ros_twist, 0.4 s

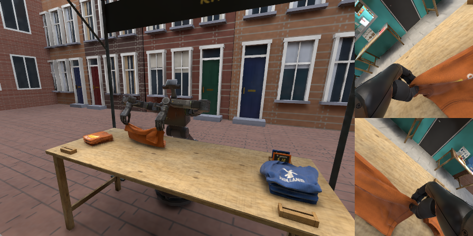R 485 -256 176, -10 0 -100, 100 -1 -10, 0, tips 16 44 123, 21 59 126, 4 57 125, -13 53 122, -28 54 109. L 510 96 176, -7 1 -100, -100 0 7, 0, tips 17 -43 122, 22 -58 125, 4 -56 125, -13 -52 122, -27 -55 109. Base. Camera 1568 746 545, -88 -41 -22, -42 91 0

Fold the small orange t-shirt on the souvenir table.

right_twist: {linear: {x: -0.038, y: -0.001, z: 0.049}, angular: {x: -0.01, y: 0.01, z: 0.00}}
right_gripper: {position: 0.000}
right_thumb: {thumb_x: 0.000, thumb_y: 0.000, thumb_z: 0.000}
right_index: {index_x: 0.000, index_y: 0.000, index_z: 0.000}
right_middle: {middle_x: 0.000, middle_y: 0.000, middle_z: 0.000}
right_ring: {ring_x: 0.000, ring_y: 0.000, ring_z: 0.000}
right_little: {little_x: 0.000, little_y: 0.000, little_z: 0.000}
left_twist: {linear: {x: -0.040, y: 0.001, z: 0.048}, angular: {x: -0.01, y: 0.01, z: 0.00}}
left_gripper: {position: 0.000}
left_thumb: {thumb_x: 0.000, thumb_y: 0.000, thumb_z: 0.000}
left_index: {index_x: 0.000, index_y: 0.000, index_z: 0.000}
left_middle: {middle_x: 0.000, middle_y: 0.000, middle_z: 0.000}
left_ring: {ring_x: 0.000, ring_y: 0.000, ring_z: 0.000}
left_little: {little_x: 0.000, little_y: 0.000, little_z: 0.000}
cmd_vel: {linear: {x: 0.000, y: 0.000}, angular: {z: 0.000}}
